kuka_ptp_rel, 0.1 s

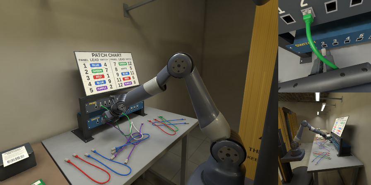R joints -17 35 83 -31 16 38, 673 149 943, 75 7 -66, 9 -100 0, 11. Torso joints 404. Base. Camera -25 585 1298, 66 -71 -22, -74 -68 -3

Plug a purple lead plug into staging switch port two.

PTP_REL {A1 0.15, A2 0.18, A3 0.01, A4 -0.10, A5 -0.81, A6 0.42}
GRIP(0.0)
